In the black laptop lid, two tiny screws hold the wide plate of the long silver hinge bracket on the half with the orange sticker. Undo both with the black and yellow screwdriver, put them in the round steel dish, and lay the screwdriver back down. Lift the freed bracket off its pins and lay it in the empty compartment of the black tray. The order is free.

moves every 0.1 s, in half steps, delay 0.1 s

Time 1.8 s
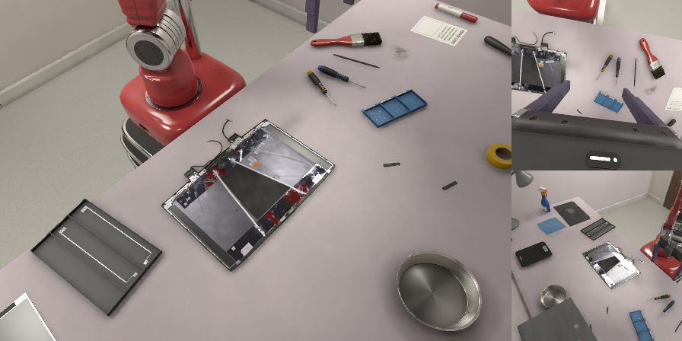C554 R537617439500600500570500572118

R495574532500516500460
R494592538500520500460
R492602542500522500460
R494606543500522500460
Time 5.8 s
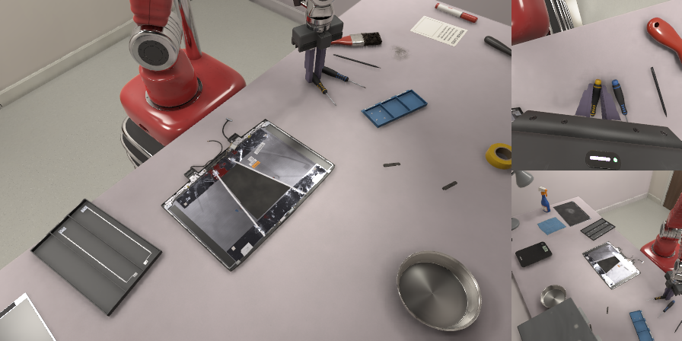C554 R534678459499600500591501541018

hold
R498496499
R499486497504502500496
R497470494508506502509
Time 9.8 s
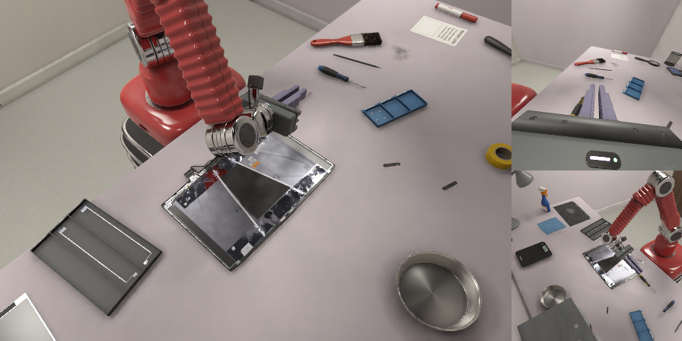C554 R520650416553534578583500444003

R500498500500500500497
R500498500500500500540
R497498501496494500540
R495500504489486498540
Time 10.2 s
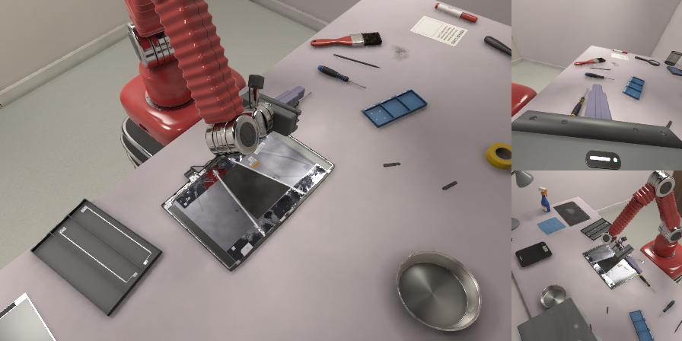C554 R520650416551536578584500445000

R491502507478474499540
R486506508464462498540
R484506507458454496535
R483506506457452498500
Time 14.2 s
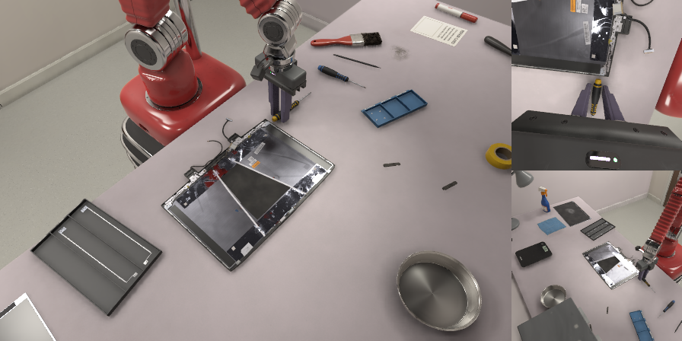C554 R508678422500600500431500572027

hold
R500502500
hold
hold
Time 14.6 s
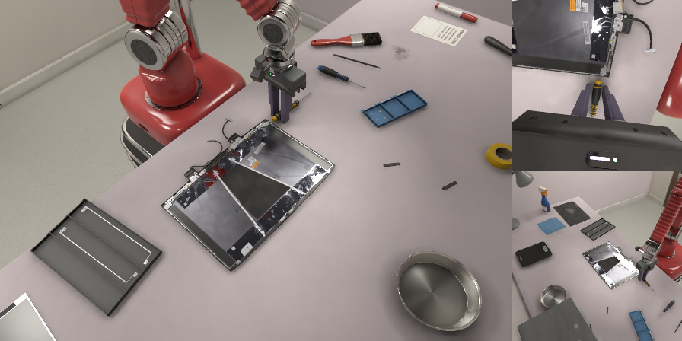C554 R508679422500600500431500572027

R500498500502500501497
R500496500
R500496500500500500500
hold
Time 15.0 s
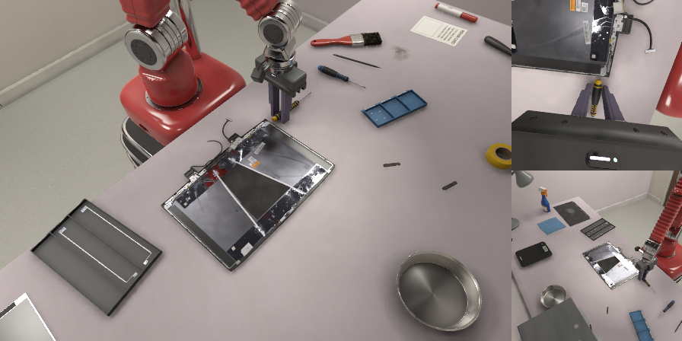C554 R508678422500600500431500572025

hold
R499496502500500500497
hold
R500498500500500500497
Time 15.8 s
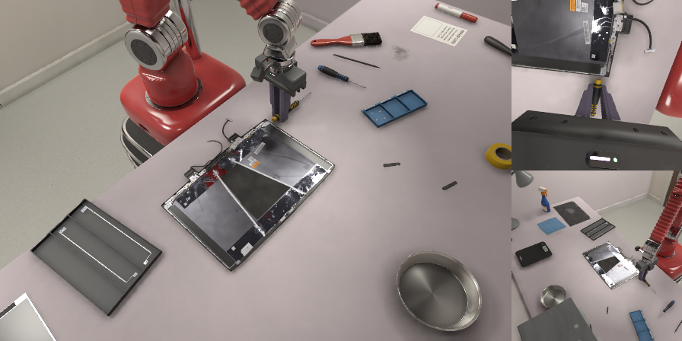C554 R508678422500600500431500572018

R501472498497514505496
R504460498497530510509
R505456499499544513500
R507462500501552514500
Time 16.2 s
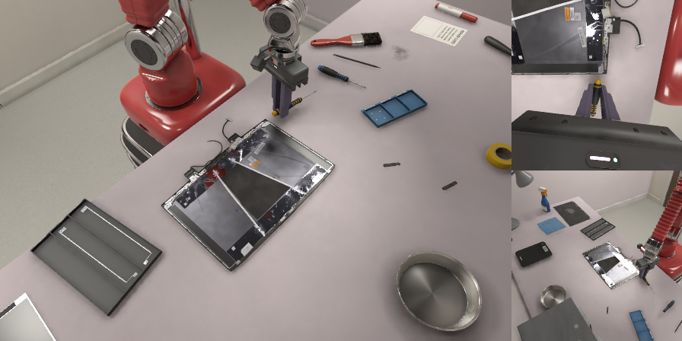C554 R509670422492600500452496588017

R507470500502556513500
R509478501504556514500
R510480499504556514500
R510482499505556512500
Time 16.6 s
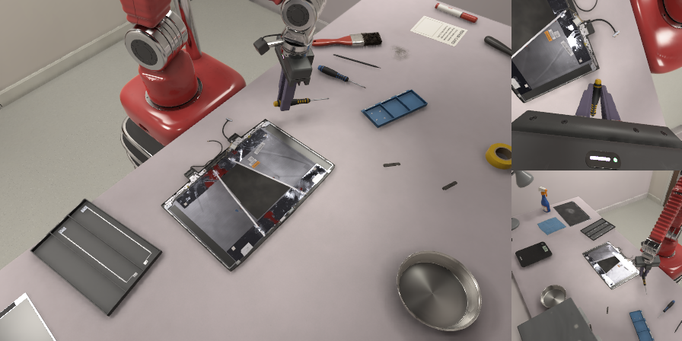C554 R510666422484599506488492599018

R509480501505556512500
R509480501505554512500
R509480501503554511500
R509482501502556513500
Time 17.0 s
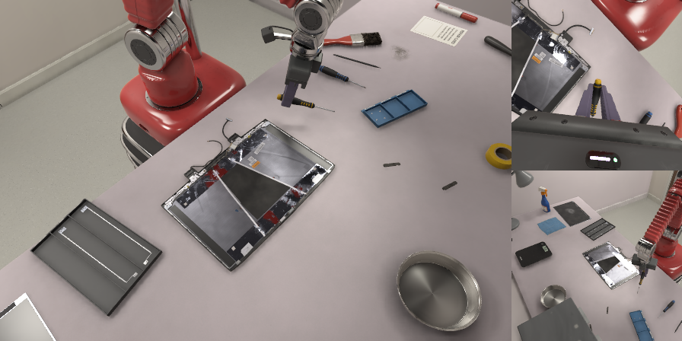C554 R512662422481597517530490595018

R511480502504556514500
R511480502505554512500
R511480502505554512500
R513480501505556512500
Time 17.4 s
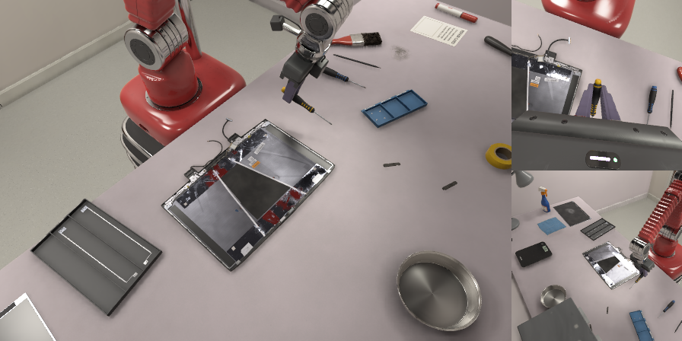C554 R515658422481594528567492574018

R513480501506556513500
R512480503510554511500
R511480502515552511500
R511476502521552508500
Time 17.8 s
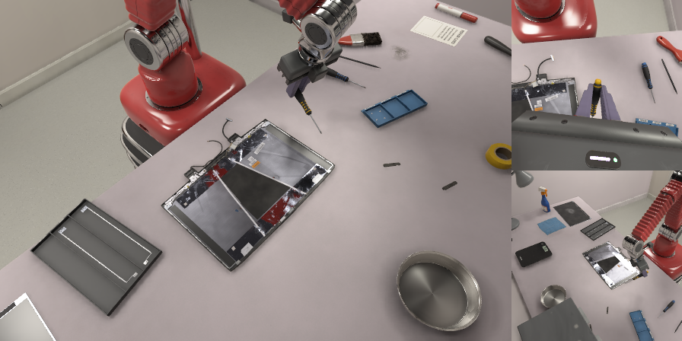C554 R518654422487590542592495540018

R511476504526550506500
R511474504533546503500
R511474504538542502500
R510474503540540498500
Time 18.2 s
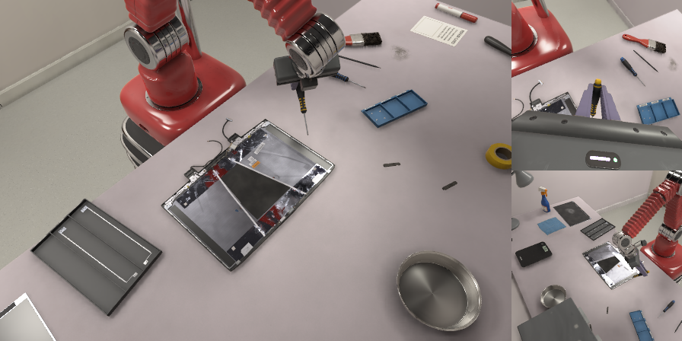C554 R520649423503577564600493504018

R510472503541538496500
R508472502544536496500
R509474501545536494500
R509476501546534492500
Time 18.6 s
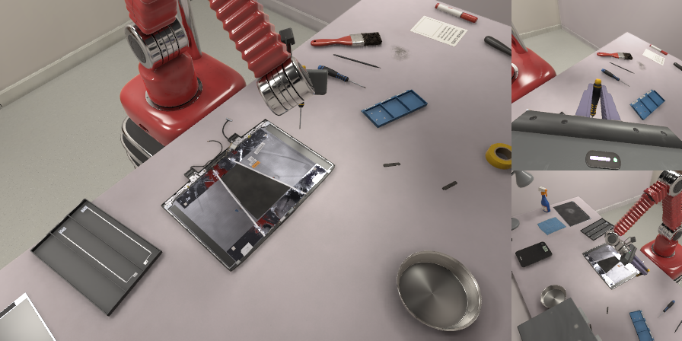C554 R522643423525552582596494474018

R511480502546532490500
R511486502547528488500
R509490501547524483500
R507498500548520477500
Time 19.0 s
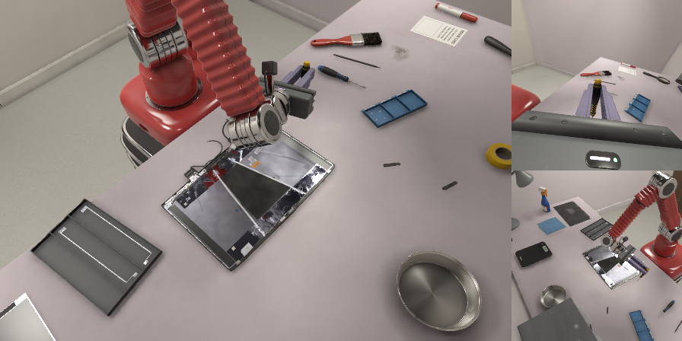C554 R525640423547519586588498453018

R503504499546518476500
R500510496534512481500
R495514493521508487500
R493516491511504493500
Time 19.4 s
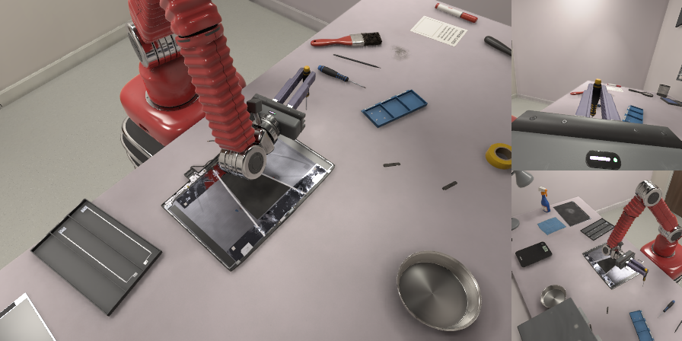C554 R524643422556487582582500443018

R493514491
R496508495
hold
hold
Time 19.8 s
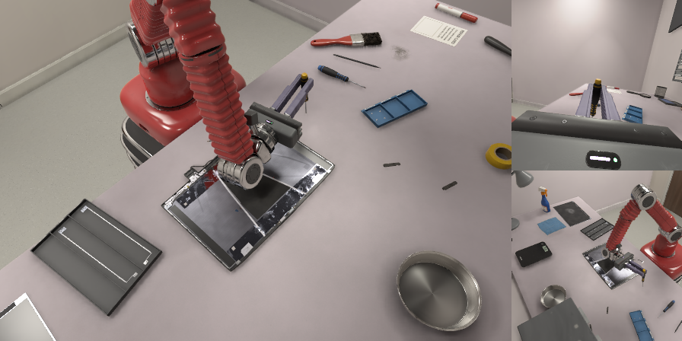C554 R524645421556486582582500443018

hold
R496502495
R492506490499500502500
R491506488
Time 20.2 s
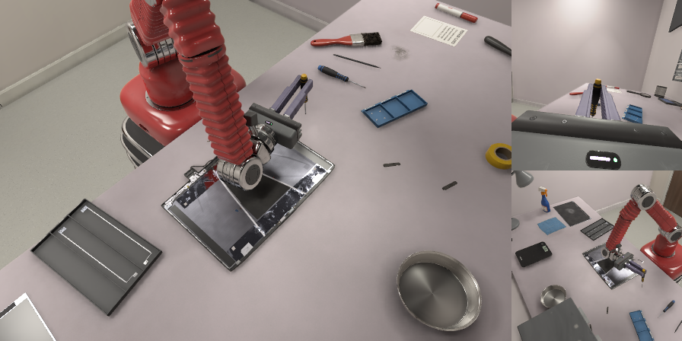C554 R523646420556487582582500443018

R491508488496500502500
R493510491489500507500
R494510494480500514509
R496510495474500517500
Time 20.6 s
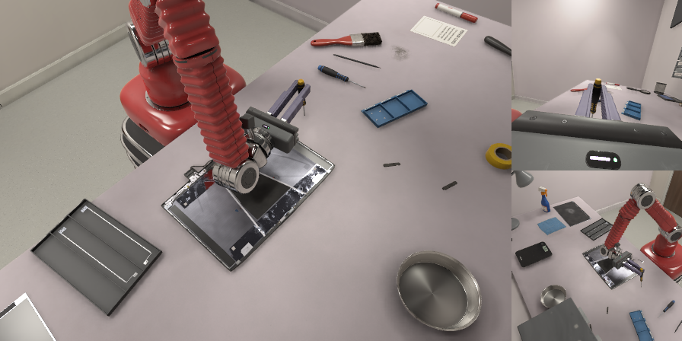C554 R522648417557495582582500443018

R498508496473500519500
R498504499481500512500
hold
hold
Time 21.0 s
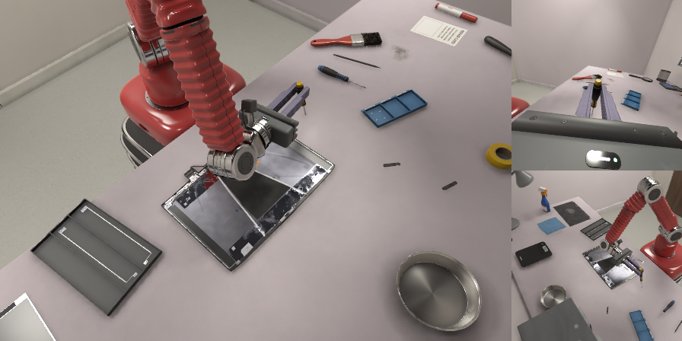C554 R521649417557510582582500443018

hold
hold
R498502499488500509500
R498506496476500518500
R498504496470498520500
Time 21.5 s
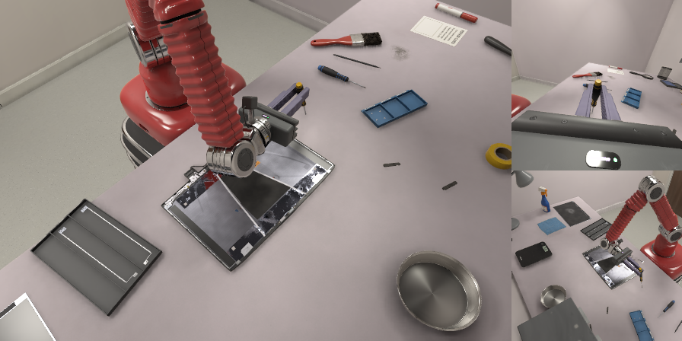C554 R521649416556520580582500443018

R496504495470498520500
R496504495472500521500
R496504495472500521500
R496504495470500520500
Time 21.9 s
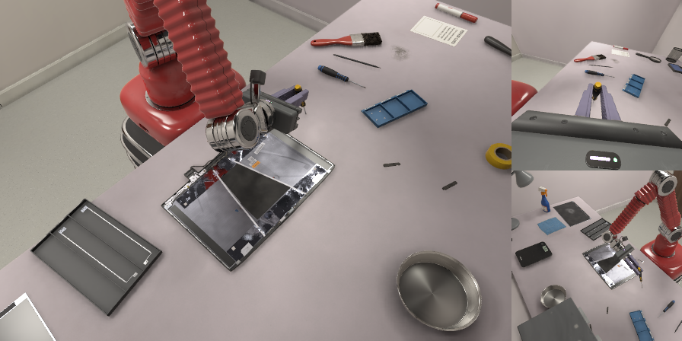C554 R520651415550545574583500444018

R496504495470500520500
R494504494470500520500
R494506494472500521500
R496504495473500519500
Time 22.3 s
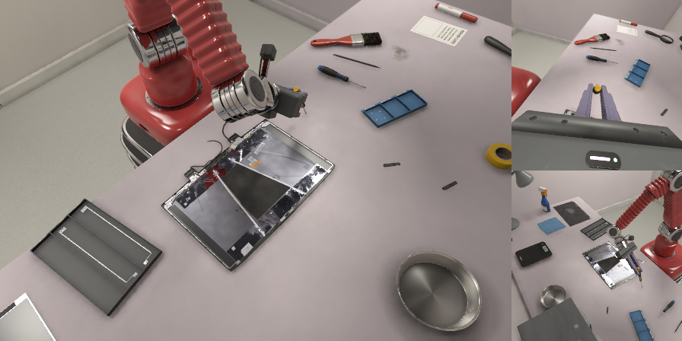C554 R519652414542567562583500444018

R497504494471500518500
R495504493470500520500
R493502491472500521500
R495500493477500516500
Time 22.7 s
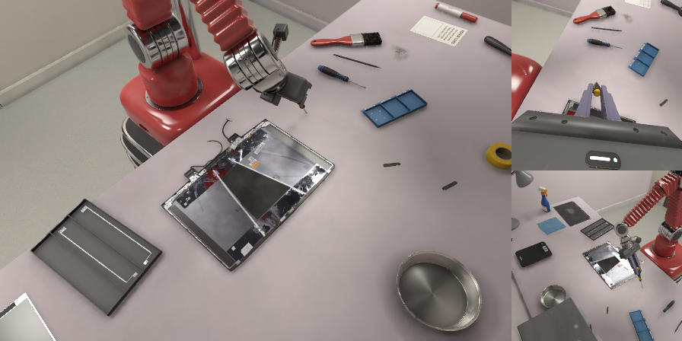C554 R518653412531583546583500444018

R496500495481500512500
R499500497490500506500
hold
R500498500
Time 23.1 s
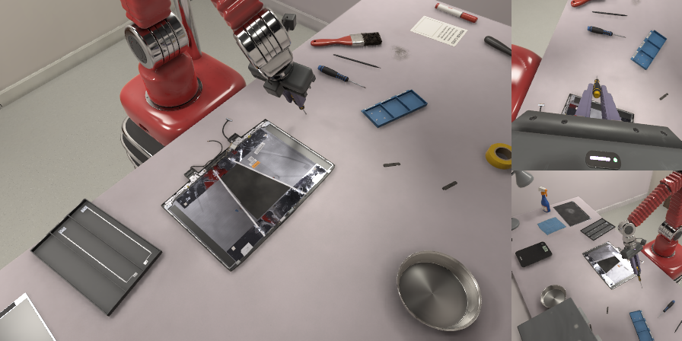C554 R518653412527588538583499444018

hold
hold
hold
R499498502500500500490
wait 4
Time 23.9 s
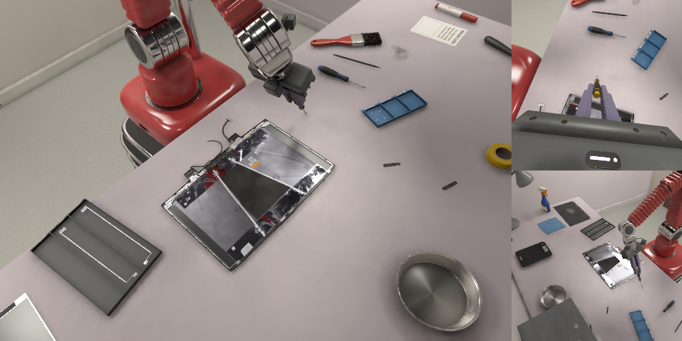C554 R518653412527588538582499443017

hold
R500484500
R497472501499506502500
R489468503497522510500
R481472505494540518500
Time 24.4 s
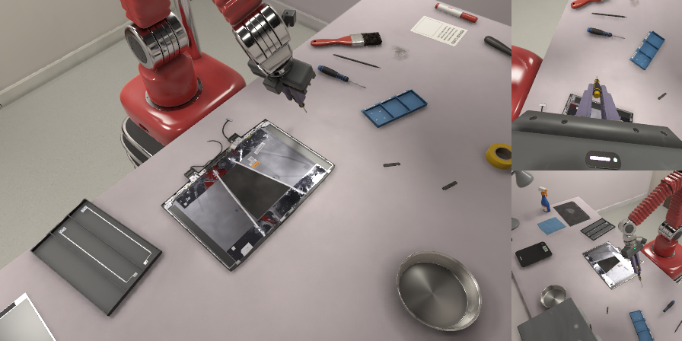C554 R517650412527589537580500440017

R474478505491552523500
R471486506490556524500
R471488506490556524500
R471488506492556525500
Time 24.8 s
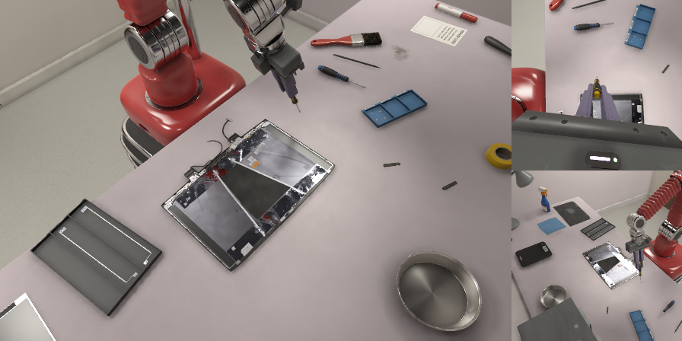C554 R512646413523595521551507414017

R470488508492556525500
R468488507490556524500
R467488509490558524500
R469490510491556523500
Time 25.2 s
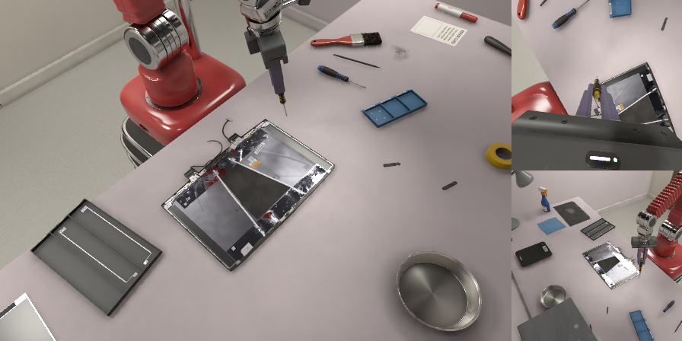C554 R504644415509599506504505400017

R473492507492548521500
R478498506494540518500
R486508504498524511500
R494514503500510504500
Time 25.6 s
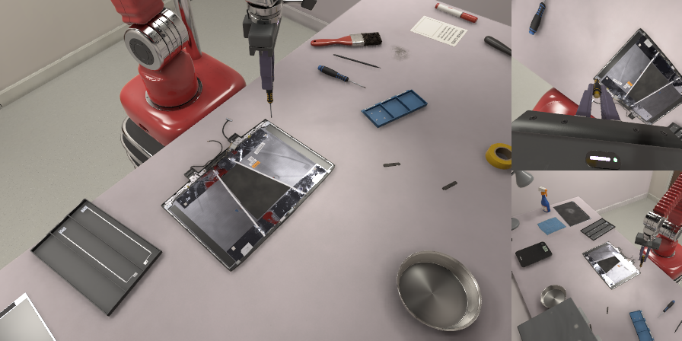C554 R500643416498600501476500403017

hold
hold
R500498500
hold
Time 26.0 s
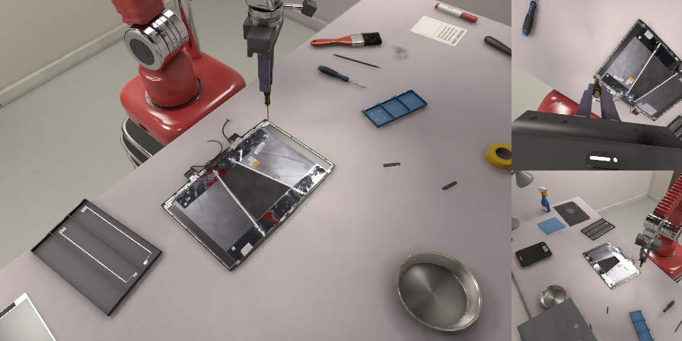C554 R499645416497600501474500403017

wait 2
R499504502
R499510502
R500510500
R500508500
